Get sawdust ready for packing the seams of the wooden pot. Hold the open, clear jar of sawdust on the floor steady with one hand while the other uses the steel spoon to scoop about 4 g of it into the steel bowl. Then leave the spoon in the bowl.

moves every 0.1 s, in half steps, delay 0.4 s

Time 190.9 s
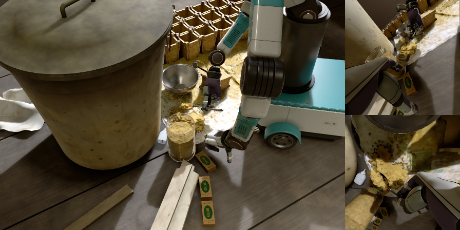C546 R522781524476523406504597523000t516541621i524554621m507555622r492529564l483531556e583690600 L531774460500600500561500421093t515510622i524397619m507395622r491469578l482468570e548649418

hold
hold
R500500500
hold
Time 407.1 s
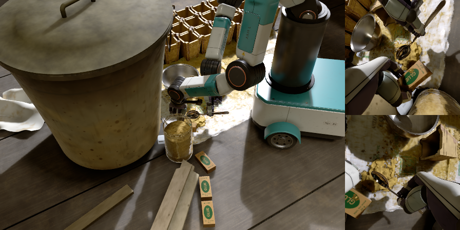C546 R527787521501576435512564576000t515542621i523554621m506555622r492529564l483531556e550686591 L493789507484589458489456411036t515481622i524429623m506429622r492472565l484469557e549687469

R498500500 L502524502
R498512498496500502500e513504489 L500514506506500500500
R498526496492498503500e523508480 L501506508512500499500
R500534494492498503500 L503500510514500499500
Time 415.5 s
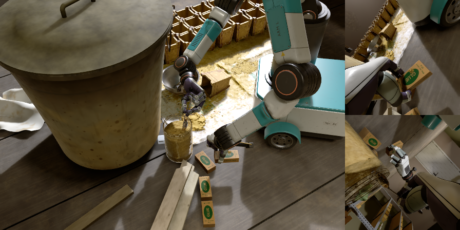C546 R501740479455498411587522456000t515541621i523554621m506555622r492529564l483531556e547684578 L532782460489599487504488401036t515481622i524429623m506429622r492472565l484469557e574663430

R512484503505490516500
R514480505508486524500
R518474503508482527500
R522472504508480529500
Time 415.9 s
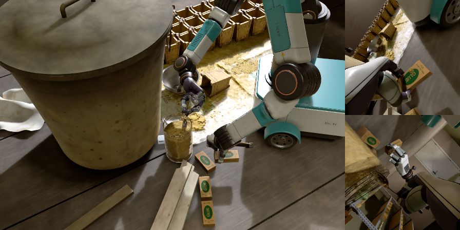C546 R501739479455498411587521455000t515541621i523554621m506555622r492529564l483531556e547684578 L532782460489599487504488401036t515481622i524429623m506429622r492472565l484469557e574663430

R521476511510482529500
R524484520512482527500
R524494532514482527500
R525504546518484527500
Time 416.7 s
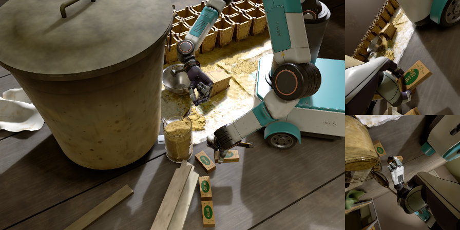C546 R511732485479500402579560483000t515541621i523554621m506555622r492529564l483531556e544683595 L532782460489599487504488401036t515481622i524429623m506429622r492472565l484469557e574663430

R522528551522484523500 L497500510
R517538547524486522500e486484527 L492502529498502500500
R517548545524488524500e489488519 L485504549496502500500
R515554543524488524500 L481504568494502500500
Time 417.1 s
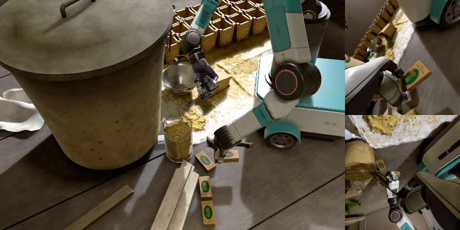C546 R518736497490512401566575503000t515541621i523554621m506555622r492529564l483531556e542680608 L532782460489599487504488401036t515481622i524429623m506429622r492472565l484469557e574663430

R513558541526488522500 L478506580494504500500
R511560541526488522500e516508499 L474508586494504498500
R513560541526488522500e540522495 L468508588492504499500
R513564541526488522500e559532488 L462508585490504501500
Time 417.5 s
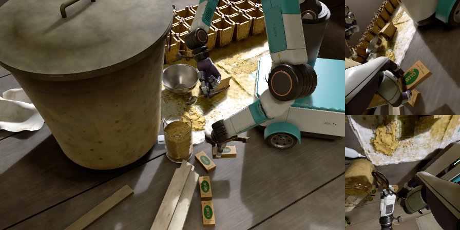C546 R522746508497528404550583523000t515541621i523554621m506555622r492529564l483531556e540677614 L529783468489598485503485401036t515481622i524429623m506429622r492472565l484469557e572664431

R511572537528490520500e564534473 L454510580490504501500
R508580533529492518500e561534460 L441512572488506501500
R506582530529492516500e557532450 L432512563484508501500
R506580526527494514500e542524445 L426512553484510501500
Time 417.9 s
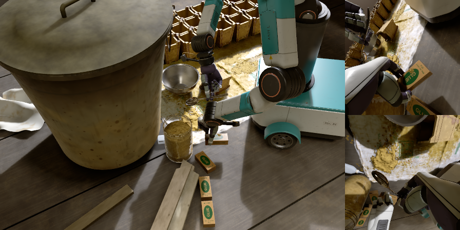C546 R525760517499546411533584543000t515542621i523554621m506555622r492529564l483531556e544679615 L523785487488597480500480402036t515481622i524429623m506429622r492472565l484469557e568671438

R503564518521496511500e521514452 L425510544484508501500
R503544510515498507500e506508466 L430510533486508501500
R500524506510500503500 L443508522488508501500
R500508504 L457504515492504501500
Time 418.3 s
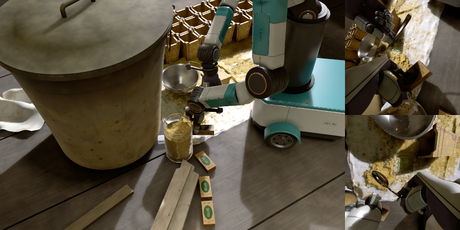C546 R526778525498563423519576562000t515542621i523554621m506555622r492529564l483531556e557686607 L509788501487595471495470405036t515481622i524429623m506429622r492472565l484469557e562682453

L477502510496502500500
L492500505498502500500
hold
hold
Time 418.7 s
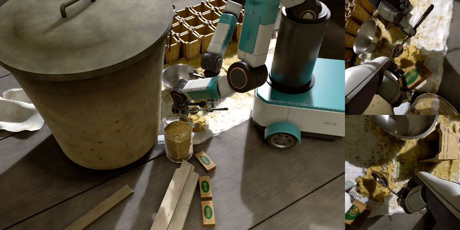C546 R527787527497570429514571569000t515542621i523554621m506555622r492529564l483531556e560688599 L497790507484592463490461408036t515481622i524429623m506429622r492472565l484469557e549686465

hold
R500498498
hold
L500500498
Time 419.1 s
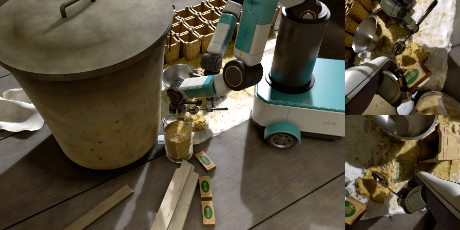C546 R527787528497571429514570570000t515542621i523554621m506555622r492529564l483531556e560688599 L493790508484591461489459409036t515481622i524429623m506429622r492472565l484469557e546687468

R500502504500508500500
R499506508500516500500e522506498
R499508514500524500500e538508495
R499510518500532500500e546508493 L500498500
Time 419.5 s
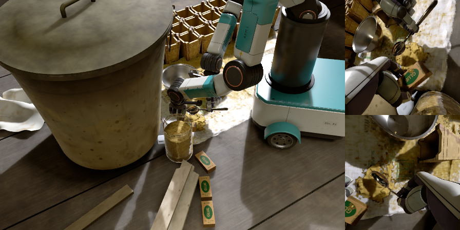C546 R527787527497571429514570570000t515542621i523554621m506555622r492529564l483531556e560688599 L493790508484591461489459409036t515481622i524429623m506429622r492472565l484469557e546687467

R497512520500536502500e545506489
R497512518500536502500e545506485 L500502498
R497510518500534500500e543506479 L501512492494500500500
R499512518502534500500e538504477 L503524488490500501500
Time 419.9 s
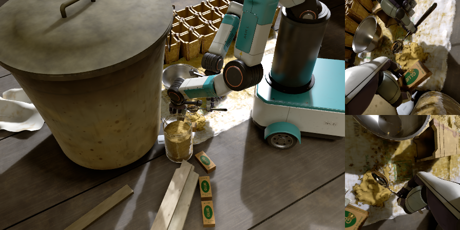C546 R526788530487571430525570567000t515542621i523554621m506555622r492529564l483531556e565689598 L494790508484591461489459409036t515481622i524429623m506429622r492472565l484469557e546687467

R499520514502526500500e520502476 L501526492
R498526506500516500500 L502524498
R502522496500500502500 L500514506504500500500
R503512486500486502500t501510496 L503504516510500499500
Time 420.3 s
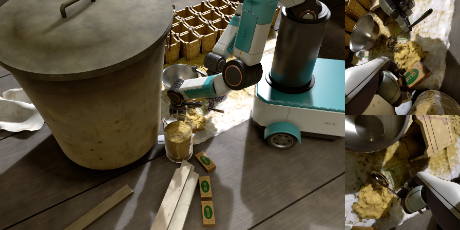C546 R525791534469571436541570558000t515542621i523554621m506555622r492529564l483531556e574690595 L493792507484589458489456411036t515481622i524429623m506429622r492472565l484469557e546687468

R504504476500474500500 L504500522514500499500
R504500470500466500500 L506502522516500499500
R504500474500464500500 L504500522518500499500
R503498480500464500500 L504500522516500499500
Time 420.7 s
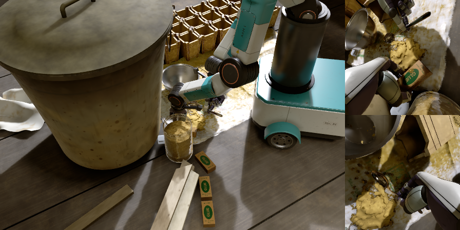C546 R525796535464571439545570555000t515542621i523554621m506555622r492529564l483531556e576691590 L494796507484590459489457410036t515481622i524429623m506429622r492472565l484469557e544687472

R501498482500464500500 L501500516512500499500
R499498480500464500500e467496492 L501500512510500499500
R494498472500468500500
R490498469500474500500 L500498502
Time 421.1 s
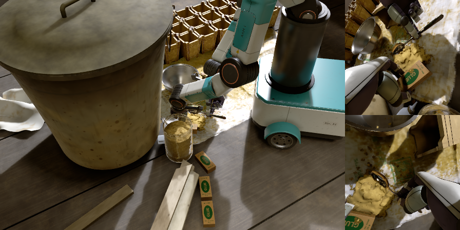C546 R526797529480571432530571564000t515541621i523554621m506555622r492529564l483531556e571691588 L495797512485594470489468406036t515481622i524429623m506429622r492472565l484469557e544687472

R492498471500482500500
R495500480498488500500e475494484
R497502492486496501500e483498509
R500502500474502502500e500502530
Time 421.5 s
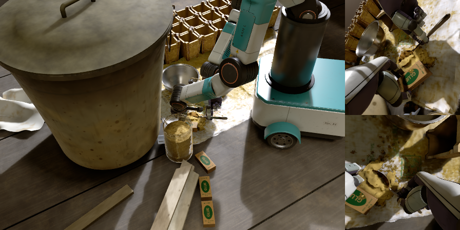C546 R526796523498570429513571570000t515541621i523554621m506555622r492529564l483531556e565690585 L495797514485596475489474404036t515481622i524429623m506429622r492472565l484469557e544687472

R503500508468506504500 L500496502
R503496508467506508500 L500492500
R504488506467506508500 L502484500
R504482504465506509500 L502478500
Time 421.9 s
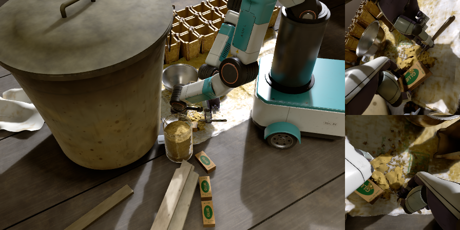C546 R525797520502565424508575565000t515541621i523554621m506555622r492529564l483531556e560689582 L495797515485596475489474404036t515481622i524429623m506429622r492472565l484469557e544687472

R502478506465506508500 L498472500
R502476506465504508500 L498470500
R502472504465504508500 L500464500
R500470502465504508500 L500460500
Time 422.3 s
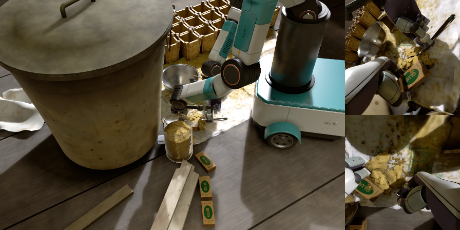C546 R526794520496544410506590544000t515541621i523554621m506555622r492529564l483531556e564690590 L495794515485596475489474404036t515481622i524429623m506429622r492472565l484469557e545687471

R502472500467504508500 L500462500
R502478498471502510500 L502470500
R502486498482502507500 L500482498
hold
